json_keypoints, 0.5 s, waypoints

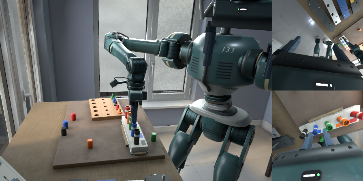R 410 -150 130, 1 0 -100, -66 -75 -1, 35. L 508 226 423, 0 0 -100, 0 -100 0, 110. Base. Camera 950 371 509, -68 -65 -34, -70 71 4
{"right": {"points": [408.4, -149.6, 250.4, 427.8, -129.0, 130.6, 391.8, -170.3, 130.2]}, "left": {"points": [508.0, 225.8, 543.3, 508.1, 160.8, 423.3, 508.0, 290.8, 423.3]}, "base": [0.0, 0.0, 0.000]}

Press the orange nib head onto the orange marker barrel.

{"right": {"points": [322.1, -318.9, 256.3, 341.3, -298.4, 136.5, 305.3, -339.6, 136.1]}, "left": {"points": [507.8, 225.5, 543.4, 507.9, 160.5, 423.4, 507.8, 290.5, 423.4]}}
